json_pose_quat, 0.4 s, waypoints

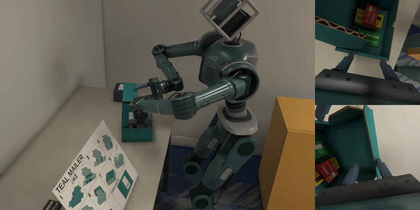R 458 -72 205, 96 -5 -27, 27 -1 96, 53. L 451 80 89, -1 -45 -89, -100 2 0, 77. Base. Camera 502 1428 986, -9 -87 -49, -100 8 3
{"right": {"position": [0.458, -0.072, 0.205], "rotation": [0.438, 0.576, 0.553, 0.413], "gripper": 0.053}, "left": {"position": [0.451, 0.080, 0.089], "rotation": [0.164, 0.679, -0.696, 0.163], "gripper": 0.077}, "base": [0.000, 0.000, 0.000]}

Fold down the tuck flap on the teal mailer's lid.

{"right": {"position": [0.443, -0.065, 0.248], "rotation": [0.273, 0.668, 0.644, 0.253], "gripper": 0.084}, "left": {"position": [0.450, 0.081, 0.077], "rotation": [0.156, 0.682, -0.697, 0.156], "gripper": 0.076}}
